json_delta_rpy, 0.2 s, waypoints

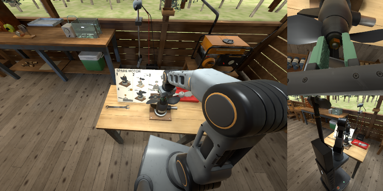R 411 163 228, 1 1 -100, 58 -82 0, 27. Base. Head 17 53. Camera 11 188 752, 57 18 -80, 29 -96 0

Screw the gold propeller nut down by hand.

{"arm": {"position": {"x": 0.1, "y": 0.0, "z": 0.1}, "rotation": {"roll": 0.0, "pitch": 0.0, "yaw": 1.0}}, "head": {"pan": -0.1, "tilt": 0.0}}
